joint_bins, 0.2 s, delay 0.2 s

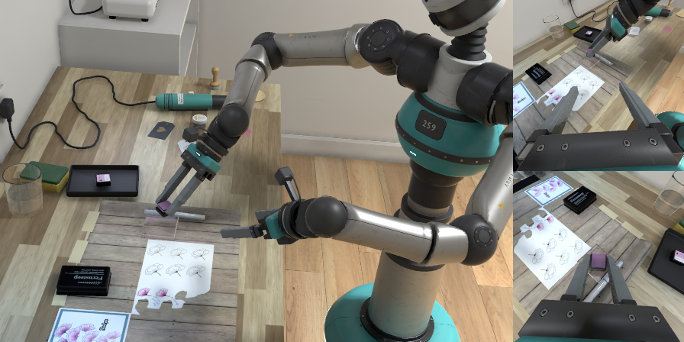R joints 38 69 -55 109 33 -52 -122, 501 -332 60, 70 -9 -71, -13 -99 0, 32. L joints 56 14 -51 74 90 -67 129, 478 -120 131, 0 -82 -58, -100 0 -1, 80. Torso joints 166. Camera 1252 624 983, -60 -57 -56, -72 69 8

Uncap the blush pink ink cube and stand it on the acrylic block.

126 123 126 120 123 134 127 0 128 128 128 128 128 128 128 254 128
